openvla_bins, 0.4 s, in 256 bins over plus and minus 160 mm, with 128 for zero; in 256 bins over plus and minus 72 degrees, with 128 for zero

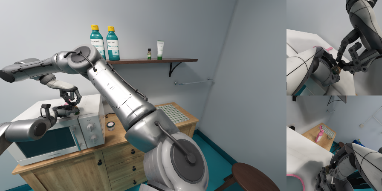R -414 41 568, 0 91 41, 97 -10 22, 16, tips 16 34 134, 26 65 135, 7 66 135, -11 47 60. L -416 84 584, 47 -2 88, 86 21 -46, 25, tips 15 -30 134, 26 -71 135, 6 -72 135, -11 -47 60. Camera 1424, 0 -91 -41

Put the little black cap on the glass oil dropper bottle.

128 128 128 128 128 128 37 129 116 131 129 134 130 129 133 130 128 128 128 128 128 128 128 128 128 25 128 128 128 128 128 128 128 128 128 128 128 128
